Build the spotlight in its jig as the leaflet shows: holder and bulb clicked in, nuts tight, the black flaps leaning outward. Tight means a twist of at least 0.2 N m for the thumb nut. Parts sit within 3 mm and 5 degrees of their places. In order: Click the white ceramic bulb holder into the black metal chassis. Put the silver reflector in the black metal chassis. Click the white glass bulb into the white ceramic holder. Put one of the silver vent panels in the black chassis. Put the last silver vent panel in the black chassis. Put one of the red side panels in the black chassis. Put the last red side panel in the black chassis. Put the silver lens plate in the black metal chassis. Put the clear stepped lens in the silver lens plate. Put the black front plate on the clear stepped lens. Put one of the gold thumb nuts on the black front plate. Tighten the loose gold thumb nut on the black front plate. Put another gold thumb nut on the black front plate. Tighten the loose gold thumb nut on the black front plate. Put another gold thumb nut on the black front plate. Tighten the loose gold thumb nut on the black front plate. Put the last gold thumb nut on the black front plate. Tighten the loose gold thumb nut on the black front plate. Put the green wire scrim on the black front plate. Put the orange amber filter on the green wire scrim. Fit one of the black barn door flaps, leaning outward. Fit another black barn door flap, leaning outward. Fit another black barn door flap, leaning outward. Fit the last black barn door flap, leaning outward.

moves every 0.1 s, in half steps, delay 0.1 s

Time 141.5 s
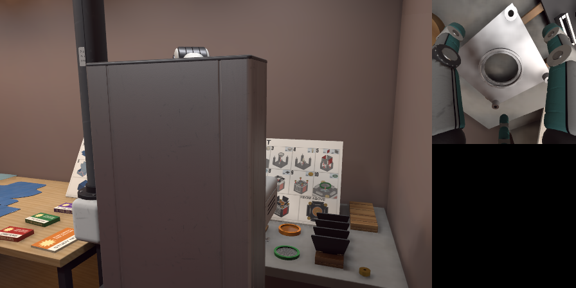C510 R465603580500600500406500534158t500410647i585472647m553573647r447573647l414472647e483486495

R501530496
R501528498
R501522498
R501516498
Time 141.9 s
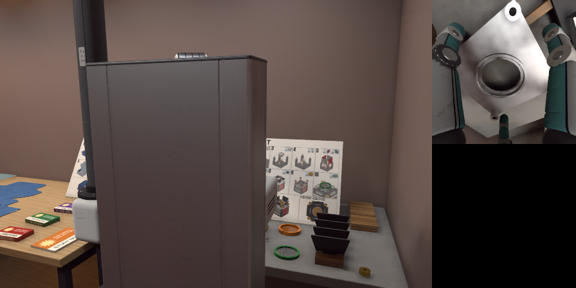C510 R465610580500600500406500534158t500410647i585472647m553573647r447573647l414472647e482489496

R501506498
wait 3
Rt500504500i497501500m498497500r502497500l503501500
Rt500505500i496501500m497496500r503496500l505501500
Rt500505500l504501500
Rt500504500i497501500m498497500r502497500l504501500
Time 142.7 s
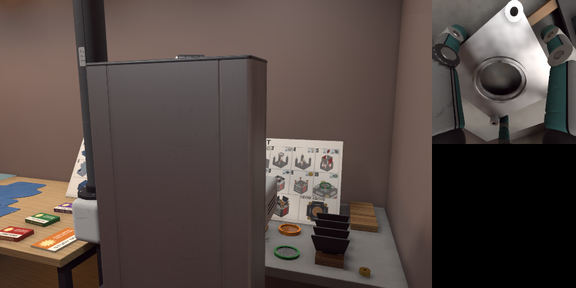C510 R466611580500600500406500534154t500415646i581474647m550569647r450569647l420474647e482491497

Rt500499500i497501499m501501500r502497500l504501500
Rt500498500i497501499r499500500l504501500
Ri497501499r499501500l504501499
Ri496501500l504501500
Ri498501500l499500500
Rt500506502i493502502m496495502r504494502l506502502
Rt500511503i486504503m492489504r509488504l513504503
Rt500514503i481506503m489485504r512484504l519506503
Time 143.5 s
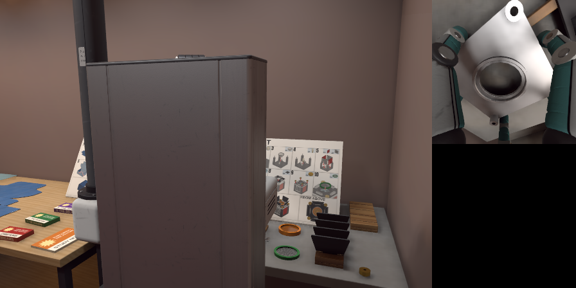C510 R466611580500600500406500534153t500415647i576476647m550569648r451568647l424475647e482491497

Rr510485503
Rm492487503
Rm494488503r506486502
Rt500513502i481505502m495487503
hold
R501484498i481504502m496487503r505486503l518504502
R501460498
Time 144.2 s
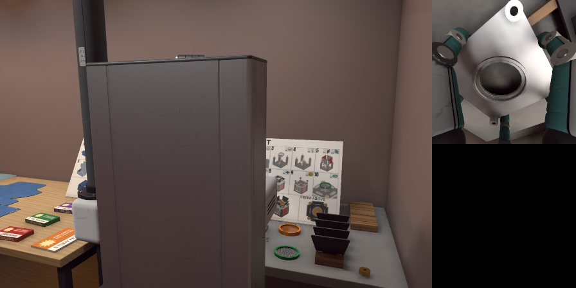C510 R466611580500600500406500534149t500416647i575476647m547567648r454567648l425476647e482490497

R501430496r504485503
R501404489
R505388478
R507386463m497487503r504485503
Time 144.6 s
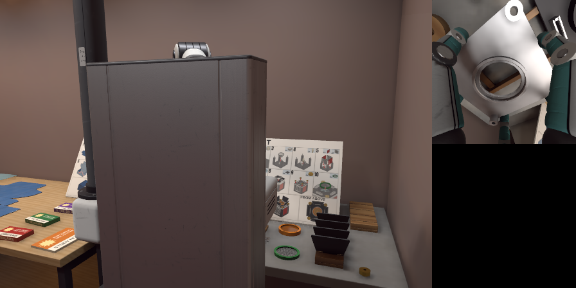C510 R466593578500600500406500534149t500416647i575476647m547567648r453566648l425476647e484478491

R509396442
R512410420
R515434401
R518462388m498487502r503485502
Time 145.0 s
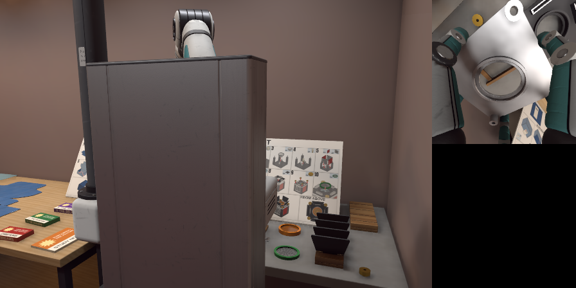C510 R468575565500600501406500534149t500416647i575476647m548567649r453566648l425476647e485464480

R524482382
R533488382
R542490385498502501500
R553492389
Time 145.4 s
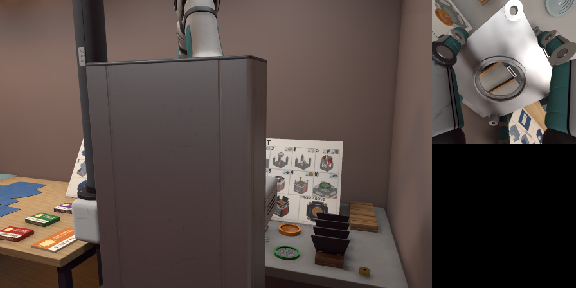C510 R473572541500600501406499534149t500415647i575476647m548567648r453566648l425476647e489449462

R565492396m499488502r502486502l519504502
R576492403
R582492410
R589494416499502498500
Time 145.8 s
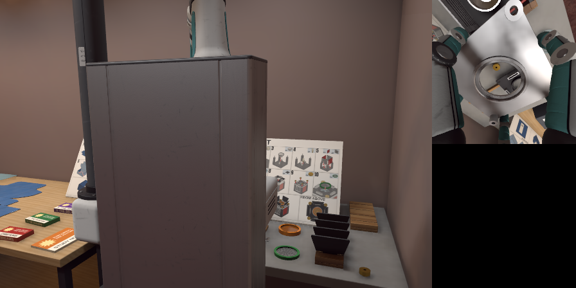C510 R487571519499600501406499535149t500415647i575476647m548567648r453566648l425475647e495440445

R591498422
R586506427
R568516443498500499500t500514503i482504502m500488502r501486502l518504502
R545524461
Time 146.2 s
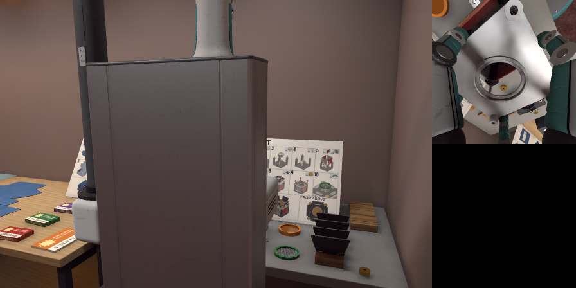C510 R505572503499600501407499536149t500415647i575476647m548567648r453566648l425475647e500437432

R526522481
R512512491
R503502497
hold
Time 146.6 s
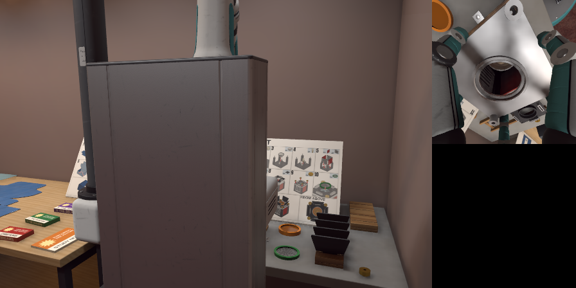C510 R510576499500600500406500535149t500415647i575476647m548567648r452566648l425475647e501437432

Ri481504502m501488502r500487502l519504502
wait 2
R504502499
R504506499
R504508499
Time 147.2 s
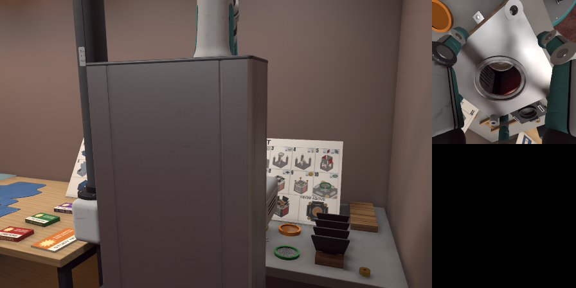C510 R510576500500600500407500535150t500415647i575476647m549567648r452566648l425475647e501437433

R501508498
R501508498t500515503i481503502m500489502l519503502
R501508498
R501508498
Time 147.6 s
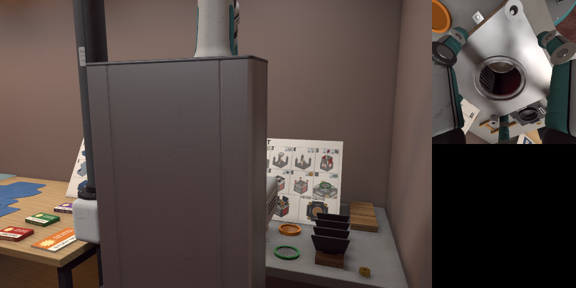C510 R510578500500600500407500536150t500415647i575476647m549567648r452566648l425475647e501437435

R501506498
R501502498
hold
hold
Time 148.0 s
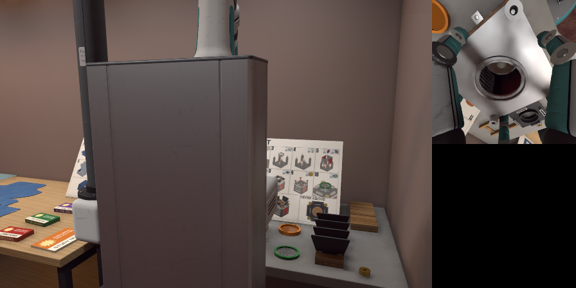C510 R510580499500600500407500536150t500415647i575475647m549567648r452566648l425475647e501438437

R501500498
R501502498
R501504498
R501504498
R501506498
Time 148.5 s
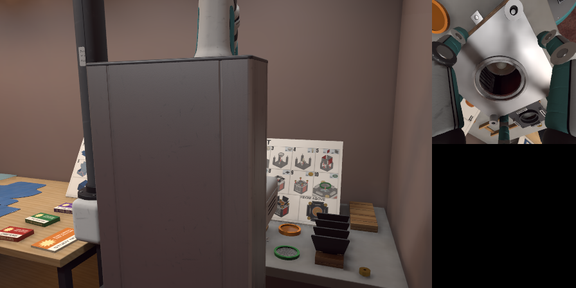C510 R510581499500600500407500536150t500415647i575475647m549567648r452566648l425475647e502438437

R501506498
hold
R501500498502500499500
Ri481502503m501490502r500488502l519503502
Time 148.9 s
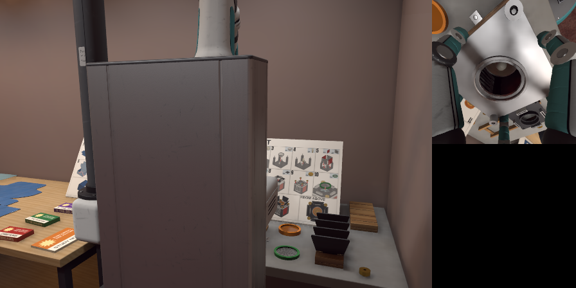C510 R510582499500600500407500536150t500415647i575475647m549567648r452566648l425475647e502438439

hold
hold
R501504498
R501508498
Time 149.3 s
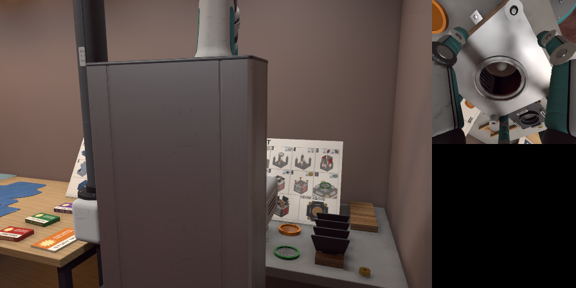C510 R510582500500600501407500535150t500415647i575475647m549567648r452566648l425475647e502438439

R501510498
R501508498
R501506498
R501504498
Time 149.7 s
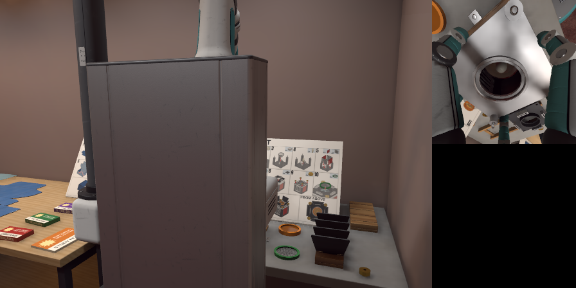C510 R510585500500600500407500536150t500415647i575475647m549567648r452566648l425475647e502439441

hold
Ri479503502m500490501l519502502
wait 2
R501500498t500508502i490501502m500495501r500494501l509501502
Rt500501500i501500500m500500501r501500500l501500500
Rt500499500r500501500l499500500
Rm501500500r499500500
Rt500499500i500499500m501500500r498500500
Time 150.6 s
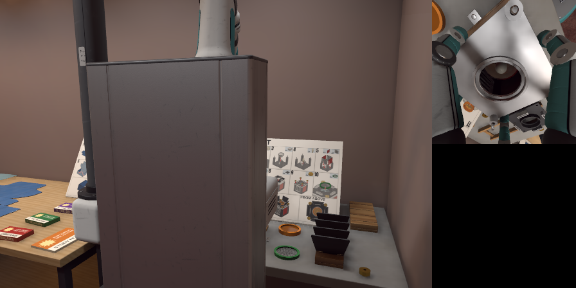C510 R510586500500600500407500536153t500413646i577475647m549568648r452568647l423475647e502439442

Ri501499500m502501500r498500500l499500500
Rt500495500i505498500r497503500l495498500
Rt500496500i508497500m502502500r497504500l491497500
Rt500498500m502502499l494498500
Ri503499500m501502499
hold
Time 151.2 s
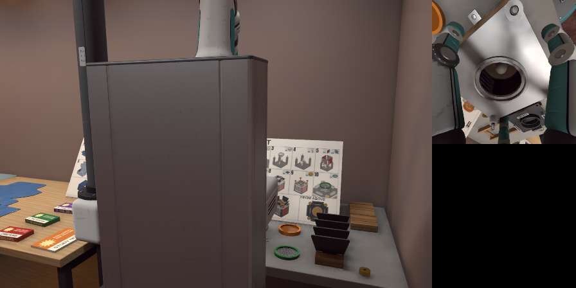C510 R510586499500600500407500535158t500409646i585472647m552572647r448572647l415472647e502439442

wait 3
R502490499
R501472498
R501456498m501501500
R501444498
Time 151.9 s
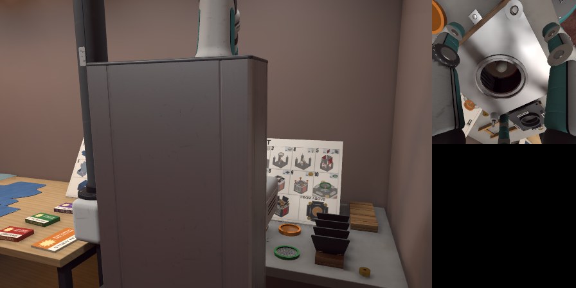C510 R510583500500600501407500535158t500409646i585472647m552572647r448572647l415472647e502438439

R501444498
R501452498
R502468499
R502486499
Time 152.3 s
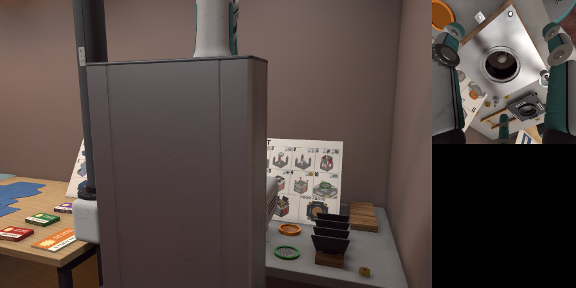C510 R510572499500600501407500535158t500409646i585472647m553573647r448572647l415472647e500436429

hold
hold
hold
hold
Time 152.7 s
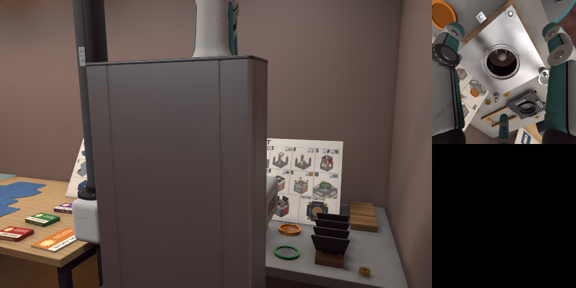C510 R510571500500600501406500535158t500409646i585472647m553573647r448572647l415472647e500436428

B497504500
B492510500
B486517500
R497498497500500500500 B481524500
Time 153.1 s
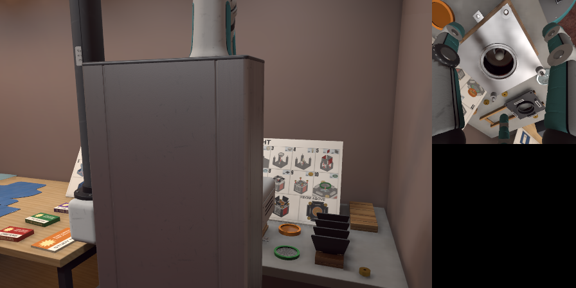C510 R507571499500600500406500535158t500409646i585472647m553573647r448572647l415472647e498436427

R497498497 B477530500
B473535500
B470539500
B469541500
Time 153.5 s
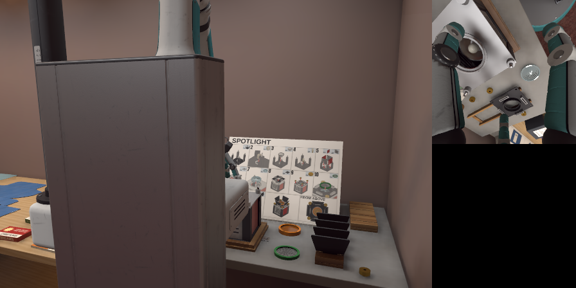C510 R491571494500600500406500535158t500409646i585472647m553573647r448572647l415472647e483436423

B468542500
B467542500
B468541500
B471538500
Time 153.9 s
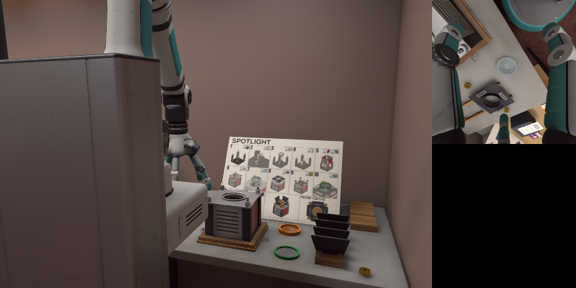C510 R469571487500600500406500535158t500409646i585472647m553573647r448572647l415472647e462436416

B474534500
B478528500
B483522500
B488516500
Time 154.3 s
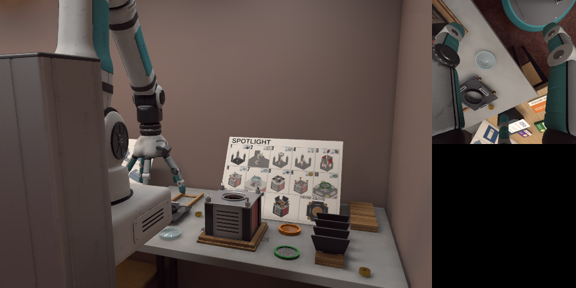C510 R452571482500600500406500535158t500409646i585472647m553573647r448572647l415472647e444436411

B493509500
hold
hold
hold
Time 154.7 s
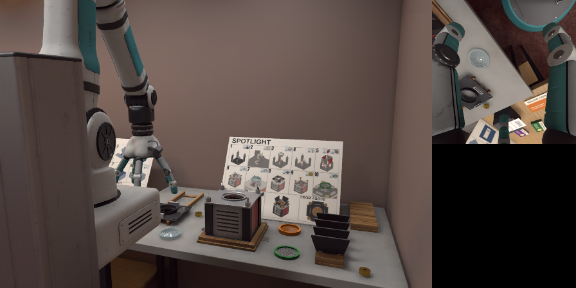C510 R449571481500600500406500535158t500409646i585472647m553573647r448572647l415472647e439436409

hold
hold
hold
hold
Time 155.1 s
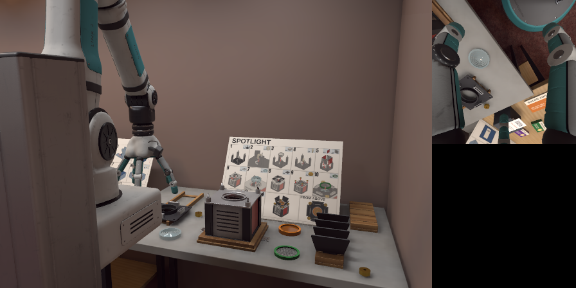C510 R448571481500600500406500535158t500409646i585472647m553573647r448572647l415472647e439436409

R512520513t500503501i498501500m499498500l501501500
R524546529t500506501i495502500m496495500r503496500l505502500
R537574546t500509501i492503500m495493500r505494500l507503500
R544590557t500511499i491503499m494492499r506492499l509503499
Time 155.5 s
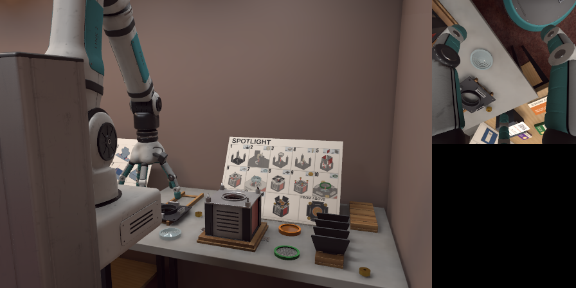C510 R452577485500600500406500535156t500414647i581473647m550569647r450569648l418474647e440437417

R545600558t500509499i491503499m494492499r505492499l509503499
R541598553t500507499i491503499m494492499r505492499l510503499
R530582535t500505500i490503500m494492500r506492500l510503500
R517558518t500506500i490504500m494492500r506492500l510503500
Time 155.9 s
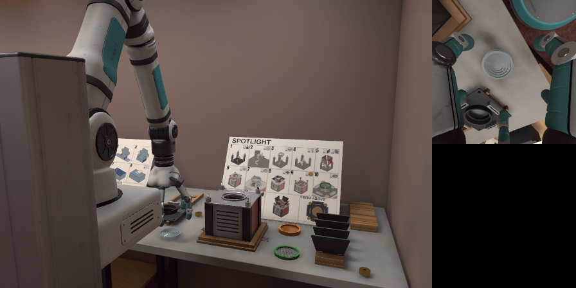C510 R460598497499600499406500535131t500425646i570477646m543559646r457559647l431478646e447448442

R508530506t500507500i489504500m493491500r507491500l511503500
R502510501t500508500i489504500m493491500r507491500l511503500
Rt500508500i489503500m493491500r507491500l511504500
Rt500508500i489503500m493491500r507491500l511504500
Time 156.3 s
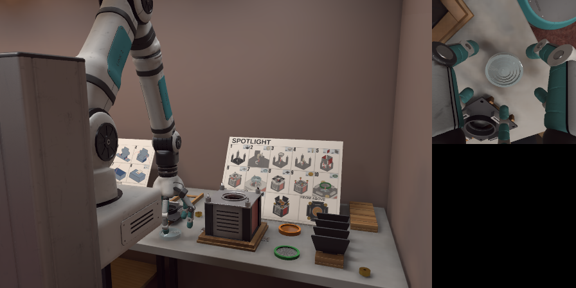C510 R462604499500600500407500535105t500435646i555482646m534547646r466547647l445482646e450453450

Rt500508500i495501500m497496500r503496500l505502500
Rt500508500i495502500m497496500r503496500l505501500
Rt500509500m498497500r502497500l503501500
Rt500505500r502497500
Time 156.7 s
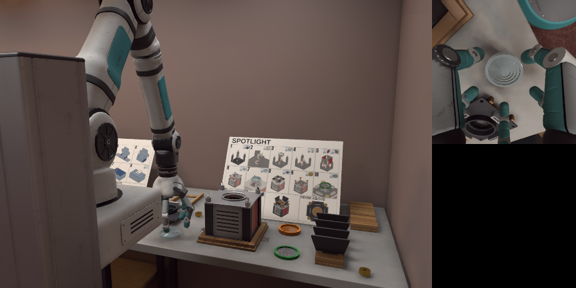C510 R462604499500600500406500535088t500446646i548484646m530541646r470542647l452484646e450453450

Rt500505500
Ri494502499m497495499r504495499l506502499
Rt500501500i499500500m500499500r500499500l501500500
Rt500502500i498501500m498498500r502497500l503501500
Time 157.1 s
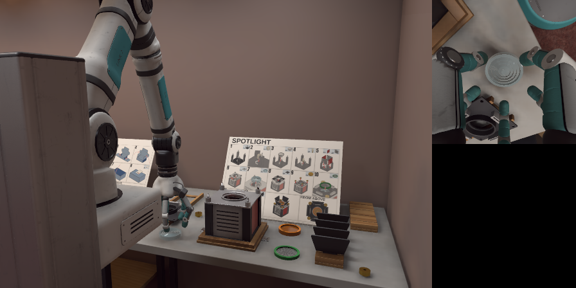C510 R462604499500600500407500535079t500451646i545485646m528538646r473538647l455485646e450453450

Rt500501500i502499501m501502501r499502500l498499501
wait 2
R501502496500502500500
R503504495
R501512496
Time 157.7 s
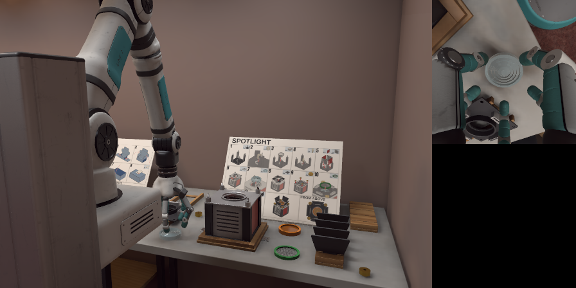C510 R462605499500600500407500536081t500451646i546485647m528539647r472540646l454485647e450453450

R501520498
R501524498
R501520498
R501516498
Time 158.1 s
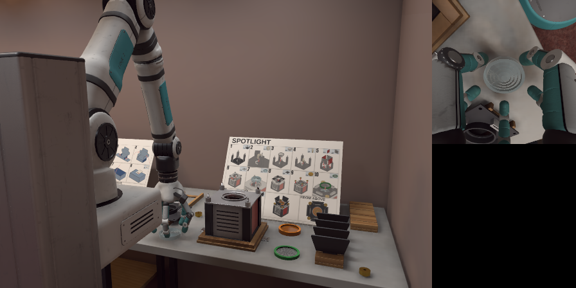C510 R462609499500600500407500536082t500451646i546485647m528540647r472540646l454485647e451456453

R499512498
hold
hold
hold
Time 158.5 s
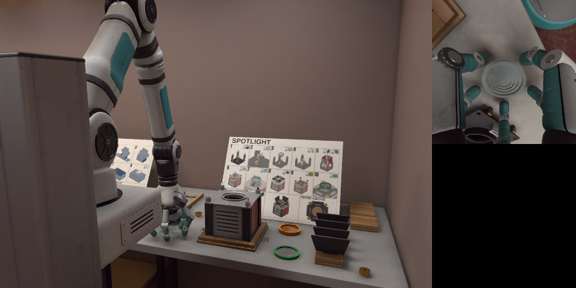C510 R462611499500600500407500536082t500451646i546485647m528540647r472540646l454485647e451457455

Rt500503500i497501500m498497500r501497500l504501500
Rt500505500i495502500m497495500r502496500l505502500
R501500498t500505500l505502500
Rt500505500i495502500m497495500r503496500l505502500
R501498498t500505500i495502500m496495500r503496500l505502500
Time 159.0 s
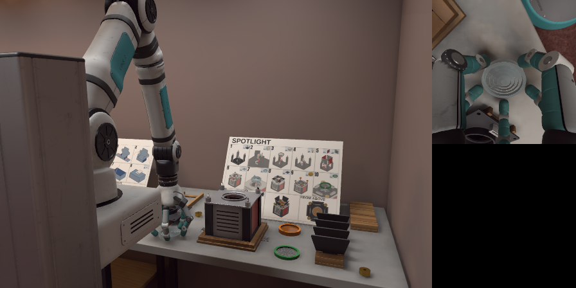C510 R462612499500600500407500536073t500456647i542486647m526535647r473537646l459486647e451457455

Rt500505500i495502500m496495500r503496500l505502500
Rt500505500i495502500m499499500r503496500l502501500
Rt500499500i500500499r503496500l501500500
Rt500504499i494502498m496494498r503496499l507502498
Rt500510497i486504495m490486494r508490496l515505495
Rt500516494i478507492m486480491r512484492l522507491
Rl521507492
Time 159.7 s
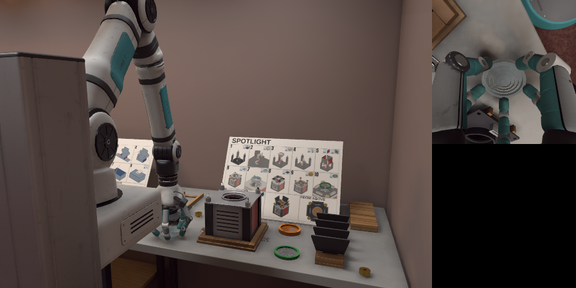C510 R462611499500600500407500536063t500460647i538488646m523532647r477532646l462488647e451457455

Rt500509497i487504496m491488495r506491497l514504496
Rt500503499i490503497m494492497l510504497
Rt500504499i489504496m493491496r505493497l511504496
Rt500505499i488504496m492490496r506492497l512505496
Rt500506498i487505495m491489495r507491496l513505495
R501492498t500507498i485505495m491488495r508490496l515505495
R501468498t500508497i484505494m490487494r508489495l516506494
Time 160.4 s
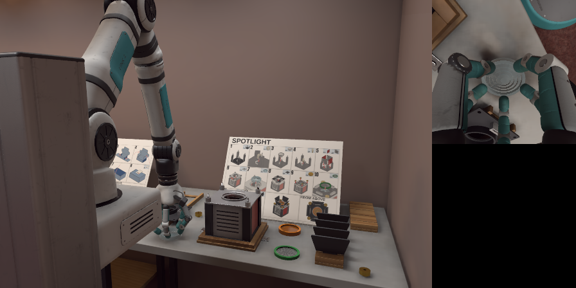C510 R462611499500600500407500536053t500466645i534489645m521528646r479528645l466488646e451457454

R505434497t500509496i483506493m489486493r509488494l517506493
R509402495t500510496i482506492m489485492r510487493l518507492
R518388497l519507492
R533384499
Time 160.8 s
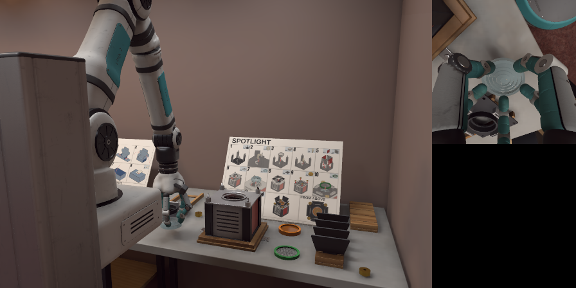C510 R463599499500600500407500536053t500466645i534489646m520528646r479528645l466488646e449450445

R551390499
R570398500
R589416499
R605436499
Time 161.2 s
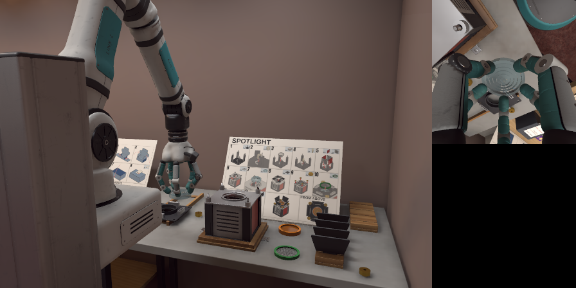C510 R475573499500600501407499536053t500466645i534489646m520528646r479528645l466488646e449441427

R615456498
R622472499
R614494499
R599516498
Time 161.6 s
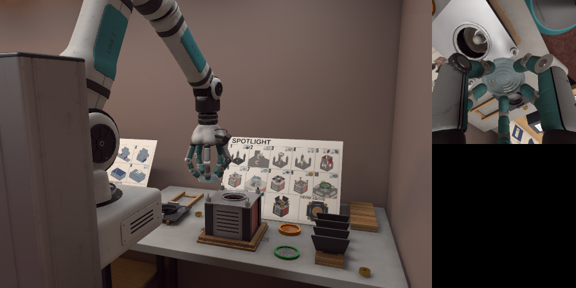C510 R496565499499600500407499536053t500466645i534489646m520528646r479528645l466488646e455442428

R570534498
R539544498
R514536498
R503518497
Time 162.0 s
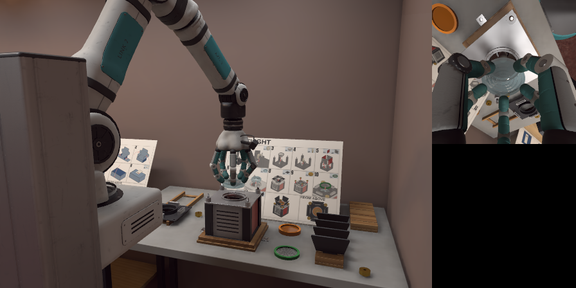C510 R512571499499600500407499536053t500466645i534489646m520528646r479528645l466488646e464447433

hold
hold
hold
hold
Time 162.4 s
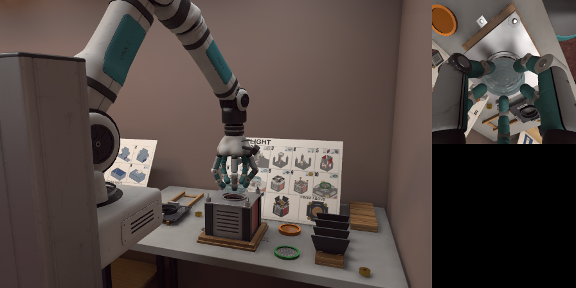C510 R512574499500600500407500536053t500466645i534489646m520528646r479528645l466488646e465448434

hold
hold
R498498499
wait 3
R498506499
R498514499499500498500
